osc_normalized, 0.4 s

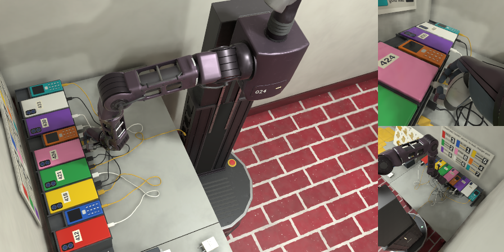R -23 -569 97, 6 -43 -90, -100 -9 -2, 2, tips 13 29 91, 16 48 92, 6 38 53, -8 36 47, -18 35 43. Base. Camera 733 -613 1450, -46 27 -84, 33 94 12

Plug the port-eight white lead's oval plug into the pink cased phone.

[0.002, -0.024, -0.002, -0.007, -0.003, -0.029, 1.00, 0.000, 0.000, 0.000, 0.000, 0.000, 0.000, 0.000, 0.000, 0.000, 0.000, 0.000, 0.000, 0.000, 0.000, 0.000, 0.000, 0.002, -0.001]
